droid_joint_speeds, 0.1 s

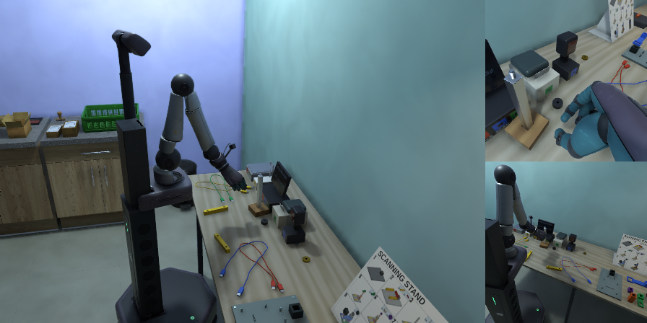R joints 14 13 3 147 56 -30 17, 384 -129 165, 46 10 -88, 17 -98 -2, 4, tips 16 33 123, 16 59 124, 6 44 72, -10 40 65, -21 39 58. Torso joints 676. Base. Camera -429 -1578 1096, 44 79 -43, 88 -48 2

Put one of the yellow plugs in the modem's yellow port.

[-0.77, 0.57, 0.24, -0.39, 1.11, -0.67, 0.31, 0.85, 0.000, 0.000, 0.000, 0.000, 0.000, 0.000, 0.000, 0.000, 0.000, 0.000, 0.000, 0.000, 0.000, 0.000, 0.000, -0.006, 0.000, 0.000, 0.00]
